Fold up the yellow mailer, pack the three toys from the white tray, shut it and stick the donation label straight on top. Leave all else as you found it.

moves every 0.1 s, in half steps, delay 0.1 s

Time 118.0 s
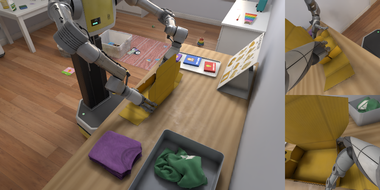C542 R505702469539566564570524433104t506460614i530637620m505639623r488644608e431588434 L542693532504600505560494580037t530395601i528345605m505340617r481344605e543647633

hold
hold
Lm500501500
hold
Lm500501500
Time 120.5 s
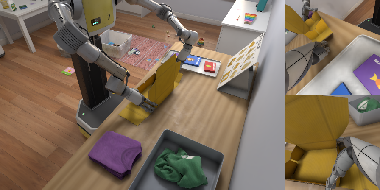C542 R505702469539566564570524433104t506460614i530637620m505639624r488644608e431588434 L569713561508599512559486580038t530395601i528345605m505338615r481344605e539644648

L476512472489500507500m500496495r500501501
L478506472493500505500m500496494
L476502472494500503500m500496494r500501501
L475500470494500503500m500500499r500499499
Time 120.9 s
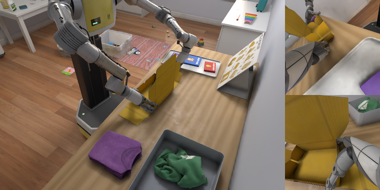C542 R505702469539566564570524433104t506460614i531637620m505639624r488644608e431588434 L564716555503600505559495581038t530395601i528345605m505337614r481345606e538649645

L469496469494500503500i500502502m500496494
L469488469m500495493r500499500
L470478471498500502500m500496495r500498498
L472468473i501498498r501496496
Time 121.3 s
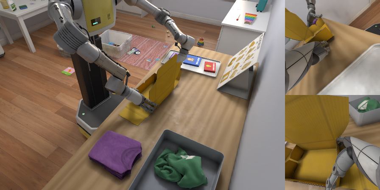C542 R505702469539566564570524433104t506460614i530638619m505639623r488644608e431588434 L559715549501600501559498581037t530395601i528347607m505337614r481347609e537650644

L472466475i501498497m500496495
L470470473i501498497m500496495r500496495
L470474473m500497496r500497496
L476468480502502498500i500499499m500496494r500499498
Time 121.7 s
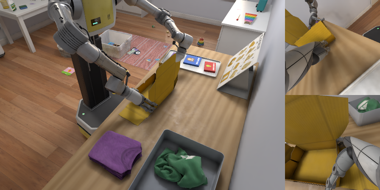C542 R505702469539566564570524433104t506460614i531636620m505638624r488644608e431588434 L553709543500600501559499581037t530395601i529345605m504339615r481343605e538650641

L481460488504502496500m501495493r500500501
L485454493505502494500m501493491
L486452495507500495500m502492489
L485452491507500495500m502492488r500500499
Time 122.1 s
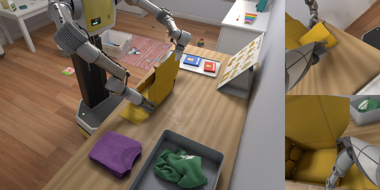C542 R505702469539566564571524433104t506460614i531636620m505638624r488644608e430588434 L549701541504600505559494581037t530395601i529345604m504341618r481343605e540647641

L479456484506502497500m501491487r500499498
L474470476m501492488
L471484469498500502500m501489486r500499498
L465494465493500505500m502485483r500498497
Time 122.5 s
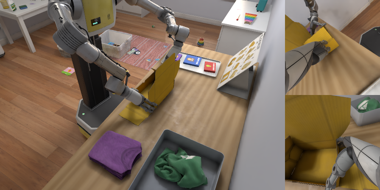C542 R505702469539566564571524433104t506460614i530637620m505638624r488644608e430588434 L547694539506599509558489580034t530395601i529345604m504345618r481345607e542645638

Rm500499501 L465494463493502505500m501480480
R505508512497498494500i504494505 L475496470m500477477r499497496
R505508514 L486496481496502502500m498474474r498496494
Lm497472472
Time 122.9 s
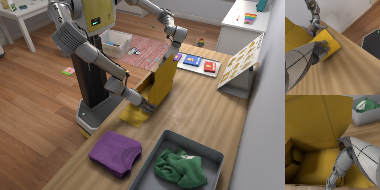C542 R504702467540565564569524432104t506460614i527642617m503641622r488644608e429588434 L542694534504600506558493581030t530395601i529345604m508353624r483348611e542648635

Ri505491507 Lm496470470r497495492
Lm496469468r497495492
L496496498m495468466r498495492
L503494508m494467460r499496493
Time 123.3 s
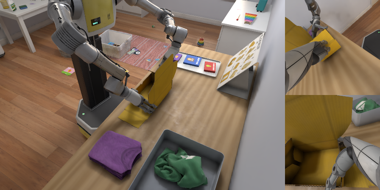C542 R504702467541566564569524432104t506460614i527643616m503641623r488644608e429588434 L542694534504600505559494581031t530395601i529345604m508352624r481346608e542648635

L507490513m494469459r501499498
L507488513m493474461r501500500
L507482509m492478463
L504478504m492484470r500500499
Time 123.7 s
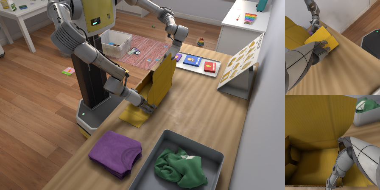C542 R504702467540565564569525432104t506460614i527644616m504640623r488644608e429588433 L544693538504600505559494580040t530395601i529345604m507333609r481346608e542646639

Rm500497503 L500484500m493487474
Ri503492506m500497503 L498494498m497496491r500499499
Ri501501500 Lm503507515r500495494
Ri501500500 Lm504512523r499495493
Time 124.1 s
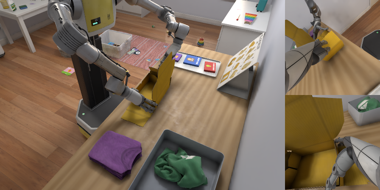C542 R505702469539565565570524433104t506460614i532636622m504636627r488644608e430589434 L545690538503600504559495581048t530395601i529345604m500318582r482348611e543644640

Rt501502502i502498501 Lm504512521r499496494
R502506504 Lm504510516r499496494
Lm503509513r499496493
Lm503508510r499496493
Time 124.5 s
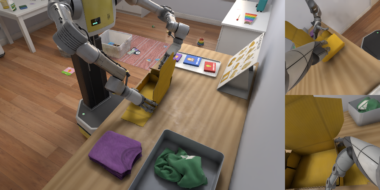C542 R505702469539566564571524433104t506460614i532637621m504635627r488644608e430589434 L545690538503600504559495581043t530395601i529345604m503328602r481346609e542644640

Lm502509510r499496493
Lm502508509r499496493
Lm502507508r500496492
Lr500496491
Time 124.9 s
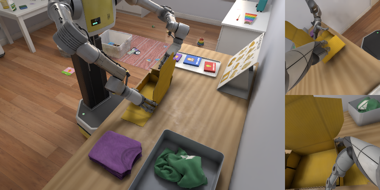C542 R505702469539566564570524433104t506460614i533637621m504635627r488644608e430589434 L545690538503600504559495581039t530395601i529345604m505336611r481345607e542644640

Lm499498498r500499497
Lm498495494r500501502
Ri502497502m501504500 Lm498494494r500499501
Ri503495503 Lr500503504
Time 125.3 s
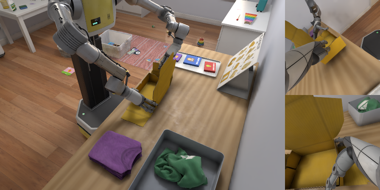C542 R505702469539566564570524433104t506460614i533637621m504635627r488644608e430588434 L545690539503600504559495581038t530395601i529345604m505338614r481341601e543644640

Ri503495504m501504500 Lr500502503
Ri503494504m501505499 Lr500502503
Rm500505499 Lm500500499
Rm500505498 Lm500499499
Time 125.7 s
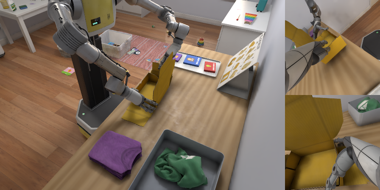C542 R505702469539566564570524433104t506460614i535635623m506642626r488644608e430588434 L545690539503600504559495581040t530395601i529345604m505334610r481343605e543644640

Rm500505498 Lm500500499
hold
Lm500501501
hold
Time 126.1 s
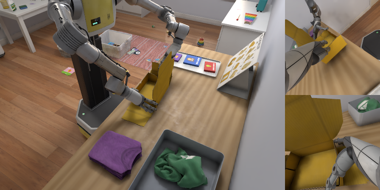C542 R505702469539566564570524433104t506460614i535634623m506648624r488644608e430588434 L545690539503600504559495581040t530395601i529345604m505334610r481344605e543644640

hold
L498476502
L496456504
L482458517498498502500
L463474533496498504500
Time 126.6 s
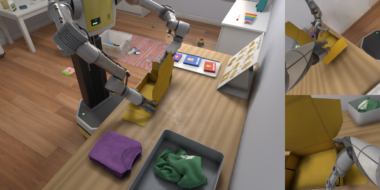C542 R505702469539566564570524433104t506460614i535634623m506648624r488644608e430588434 L545684539503600504559495581040t530395601i529345604m505334610r481344605e544641642

L443492555493496505500e470506564
L428506570493496505500
L419518575491496507500
L419528571493496507500
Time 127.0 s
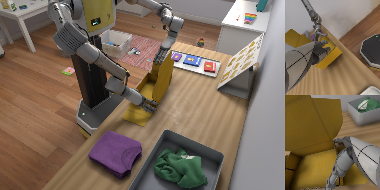C542 R505702469539566564570524433104t506460614i535634624m506648624r488644608e430589434 L532684551500600499557500582040t530395601i529345604m505334610r481344605e535642659

L427550556495496506500
L443572537
L471582515
L498576500e473540492
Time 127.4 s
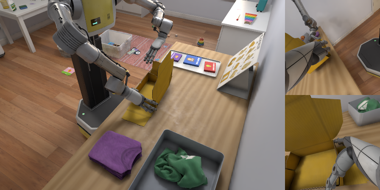C542 R505702469539566564570523433104t506460614i535634624m506648624r488644608e430589434 L519693560497600496555505584040t530395601i529345604m505334610r481344605e526645668

L519548490
L527518486
L531502485
L531498485
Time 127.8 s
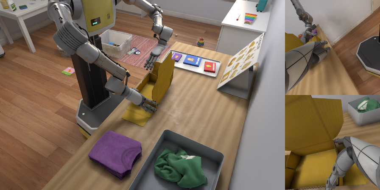C542 R505702469540566564570523433104t506460614i534635623m506648624r488644608e431589434 L522704559497600496555505583040t530395601i529345604m505334610r483343605e523650666

Ri503494504 L529498485r497501500
Ri504492505 L527498490
Ri504490506 L518492522504496498500r496500500
Rt500501501 L509482555510492495500r495501502
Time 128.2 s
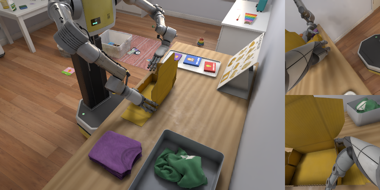C542 R505702468541566563569523431104t506461614i534639621m506648624r488644608e431588434 L527704557497600495556505583040t530395601i529345604m505334610r483344605e526650663

L516472574517488489500
Rt500502501 L534466569521488488500r496501500
L553470531519492490500r497499499
L569478488513500493500
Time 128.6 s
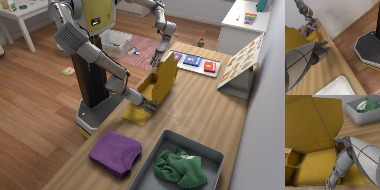C542 R505702469541566563569523431104t506460614i536637622m506648624r488644608e431589434 L533699571505600507550491586040t530395601i529345604m505334610r481345606e528638671

L578482461508504495500r497499499
L581480451506506497500r496500499e549506426
Rt500502501 L579482449506506497500r498499498
L571482452504506496500r502500500
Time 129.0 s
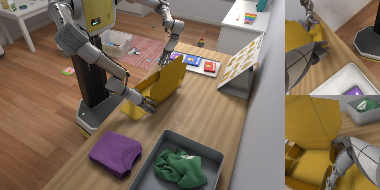C542 R505703469540566563570522432104t506463616i538629626m506648624r488644608e431590434 L548696565508599513553485584040t530395601i529345604m505334610r479344605e535638661

L543488470
L513494489500502498500
L498498500
hold
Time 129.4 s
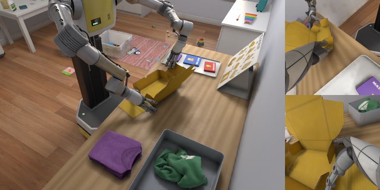C542 R505703469540566564571521433104t506464617i538628627m506648624r488644608e430590434 L558694558509598515555483582040t530395601i529345604m505334610r480343605e541638652

hold
L486476495
L475452488
L469438483
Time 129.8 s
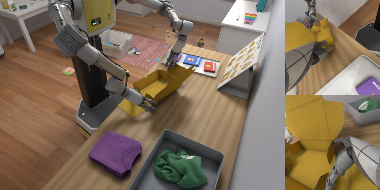C542 R505703469540566564571521433104t506464617i538628627m506648624r488644608e430590434 L557693558510598514555483582040t530395601i529345604m505334610r480344605e541638652

L466438481500498500500
L455438468502492500500
L446442455502486500500
L450462451502480500500
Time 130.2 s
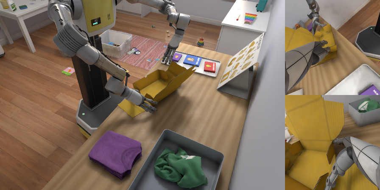C542 R505703469540566564571521433104t506464617i538628627m506648624r488644608e430590434 L550680553510598515553482583040t530395601i529345604m505334610r480344605e544634650

L460484454502476500500
L466494455500472500500
L466496457500472500500
L465496459500472500500
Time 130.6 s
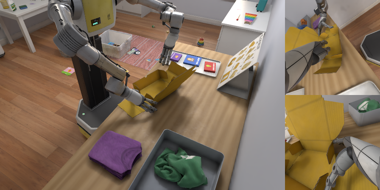C542 R505703469540566564571521433104t506464617i538628627m506648624r488644608e430590434 L541675542507598518535480591040t530395601i529345604m505334610r481344605e546639639

L467496459502474498500
L469498459502474498500
L469498459502474498500e493532447
L471502463502476500500
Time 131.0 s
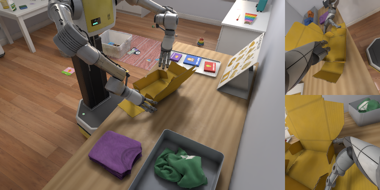C542 R505703469540566564571521433104t506464617i538628627m506648624r488644608e430590434 L535674534504598521519479596040t530395601i529345604m505334610r481344605e546643631

L473504467502478500500
L477506470502478498500
L477506470502480498500
L477506470502480500500
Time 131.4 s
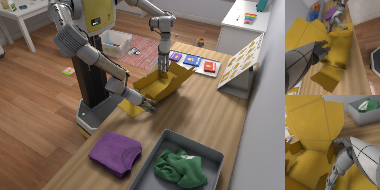C542 R505703469540566564571521433104t506464617i538628627m506648624r488644608e430590434 L530675527500597523502477597040t530395601i529345604m505334610r481344605e544649622

L476508472502480500500
L478508472502480500500
L478508472502480498500
L478506472502480498500
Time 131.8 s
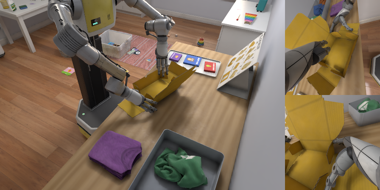C542 R505703469540566564571521433104t506464617i538628627m506648624r488644608e430590434 L525678520496597525486475596040t530395601i529345604m505334610r481344605e541653611

L478508474504480500500
L478508474502480500500
L478508474502482500500
L487504485
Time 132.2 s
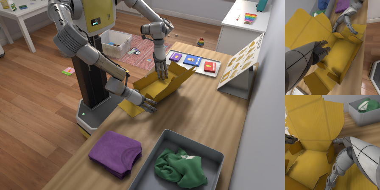C542 R505703469540566564571521433104t506464617i538628627m506648624r488644608e430590434 L520680514492596526472473592040t530395601i529345604m505334610r481344605e538657603

L494500495
hold
hold
hold
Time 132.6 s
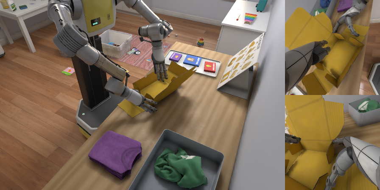C542 R505703469540566564571521433104t506464617i538628627m506648624r488644608e430590434 L519680512491596526469472591040t530395601i529345604m505334610r481344605e537657602

L498498502500498500500
hold
Lt497512512i499502501m500501500
Lt489551532i498506504m501502500r502502501
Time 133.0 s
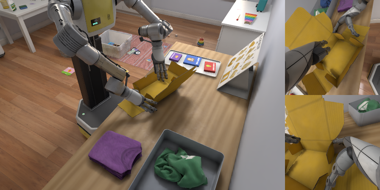C542 R505703469540566564571521433104t506464617i538628627m506648624r488644608e430590434 L519680512491596526468472591040t530395601i529345604m505334610r481344605e537657601

Lt481595533i497509505m501514503r504504502
Lt479624506i497510506m502518502r507510503
Lt485600484m501518500r506510501
hold
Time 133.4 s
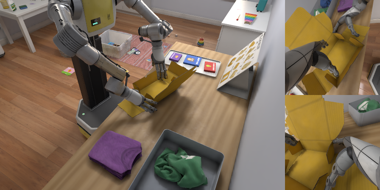C542 R505703469540566564571521433104t506464617i538628627m506648624r488644608e430590434 L519680512491596526468472591104t510502634i526356611m506351614r486351609e537657601

Lt498522486
Lr501501500
L500502502t500497501i500503502m500502502r500503503
L500522502t501493506i500507506m500506506r500507506
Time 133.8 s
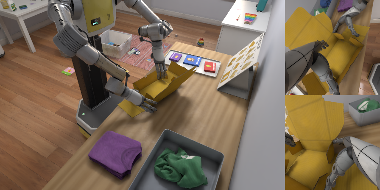C542 R505703469540566564571521433104t506464617i538628627m506648624r488644608e430590434 L519680512491596526468472591104t506539615i525357612m506357612r489356608e537657601

L500544502t501491509i500510509m500509509r500509508
L500554504t501488509i500511510m500511510r500511509
L500554504498502498500t501489506i500511509m500511509r500511509
L498556504t501491503i500511508m500511508r500511509
